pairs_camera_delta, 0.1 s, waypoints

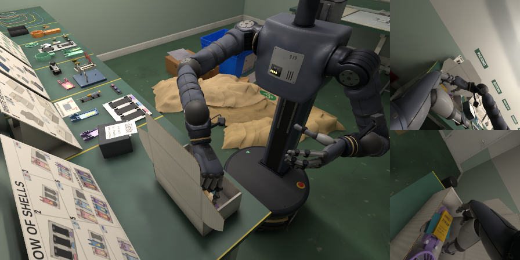R 25 171 699, -28 85 44, 62 51 -59, 60, tips 15 -4 124, 15 98 125, 6 44 74, -10 40 66, -22 39 59. L 282 29 668, -90 -34 28, 44 -63 65, 96, tips 15 12 123, 21 -106 124, 4 -106 125, -13 -107 122, -28 -104 102. Base. Camera 670, -2 -75 -66

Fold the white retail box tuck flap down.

R: position x=+1 y=-20 z=-16 rotation rx=+0.1 ry=+0.4 rz=+0.1 grip=-1 thumb thumb_x=+0 thumb_y=+3 thumb_z=+0 index index_x=+0 index_y=-2 index_z=+0 middle middle_x=+0 middle_y=+0 middle_z=+0 ring ring_x=+0 ring_y=+0 ring_z=+0 little little_x=+0 little_y=+0 little_z=+0 | L: position x=+0 y=+0 z=+0 | base forward=-1 left=+0 turn_left=+0.0
